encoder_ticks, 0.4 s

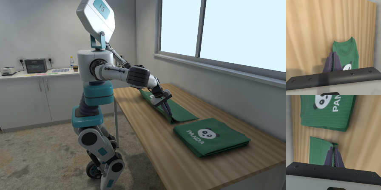R joints 104 71 -124 128 -127 58 -21, 458 -303 853, 47 0 -88, -88 0 -47, 8. L joints -47 118 21 126 56 -43 -15, 458 325 854, 47 0 -89, 89 0 47, 5. Torso joints 337. Base. Camera -48 -1147 1338, 33 88 -34, 94 -35 0
3234,2856,641,3503,605,2712,1811,8,1517,3395,2284,3487,2682,1560,1881,5,337,0,0,2048

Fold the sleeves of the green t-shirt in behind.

3223,2862,637,3514,585,2711,1824,8,1507,3385,2280,3498,2654,1556,1897,2,337,0,0,2048
